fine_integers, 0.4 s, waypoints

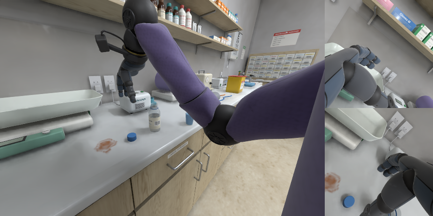R 552 -213 163, -1 1 -100, 99 -17 -1, 83, tips 17 -11 104, 26 92 107, 7 92 107. L 462 33 345, 46 -88 -13, -89 -45 -10, 83, tips 17 11 104, 26 -92 107, 7 -92 107. Camera 225 -63 243, 69 -64 -34, -68 -74 0
55230,-21255,16331,-23924,-20148,96,8260,1670,-1086,10421,2632,9181,10655,718,9181,10655,46166,3299,34514,16363,-11139,15333,8260,1675,1078,10424,2632,-9175,10656,718,-9175,10656

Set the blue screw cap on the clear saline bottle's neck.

55232,-21258,9685,-23898,-20124,128,8260,1666,-1081,10422,2632,9174,10657,718,9174,10657,47278,3172,26864,16446,-10995,15110,8260,1674,1077,10424,2632,-9175,10657,718,-9175,10657
